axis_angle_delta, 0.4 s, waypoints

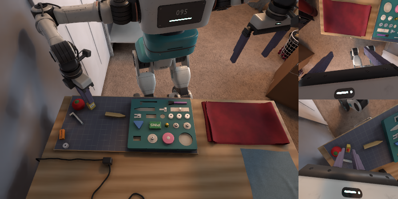R 313 -459 85, 0 0 -100, 77 63 0, 29. L 380 213 249, 0 0 -100, 0 -100 0, 128. Camera 786 -287 702, -55 13 -83, 23 97 0

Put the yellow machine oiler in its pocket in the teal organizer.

right position: 0.0 0.0 -4.7; rotation: -0.19 -0.88 -0.44 0.1
left position: 0.0 0.0 0.0
